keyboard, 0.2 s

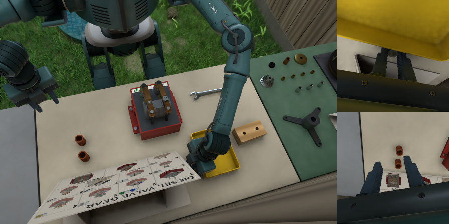R -319 642 322, -1 100 0, 82 1 58, 40. L 126 867 201, -25 97 -9, 34 0 -94, 18. Base. Camera 881, 5 90 43, 100 -5 0

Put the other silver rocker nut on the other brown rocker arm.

L> r30 x11
